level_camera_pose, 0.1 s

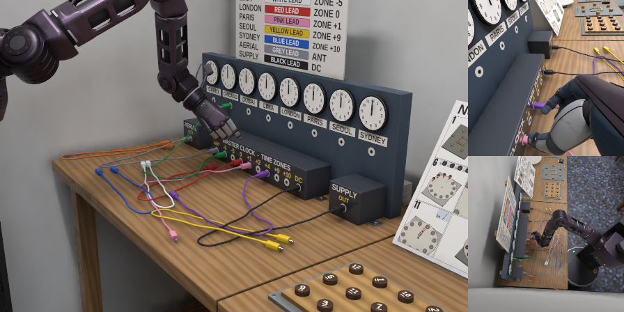R 1 373 1344, 54 73 41, 44 17 -88, 17, tips 13 19 105, 13 60 106, 6 37 61, -8 34 56, -18 33 50. Base. Camera 492, 0 31 95, 100 0 0
R500593586554573541544517412017t500500500i500500500m500500500r500500500l500500500 B500500500

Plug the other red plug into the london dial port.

R500593586554574541544516412017m500500501
